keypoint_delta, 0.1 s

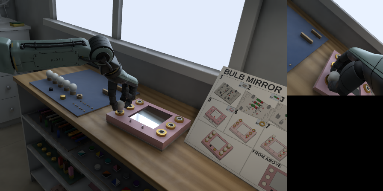R -52 420 796, -1 100 -1, 63 1 78, 25, tips 19 33 149, 31 76 150, 8 77 149, -13 52 68. Base. Camera 498, 4 43 90, 100 -9 0

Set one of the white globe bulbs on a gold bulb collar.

R500501499506501517497500484t500513497i499494498m500493497r500500500
